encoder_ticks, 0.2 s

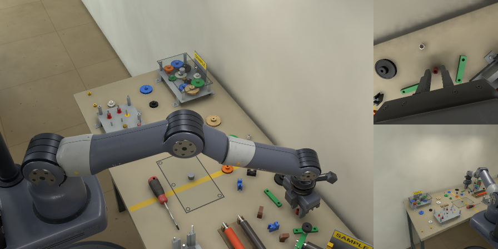R joints 26 80 25 4 69 -28, 691 -289 842, 12 1 -99, 2 -100 -1, 26. Torso joints 534. Base. Camera 78 -800 1907, 31 65 -70, 90 -44 -1
2340,2957,2337,2088,2830,1733,26,534,0,0,2048

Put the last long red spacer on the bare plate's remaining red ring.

2340,2958,2336,2088,2831,1733,0,534,0,0,2048
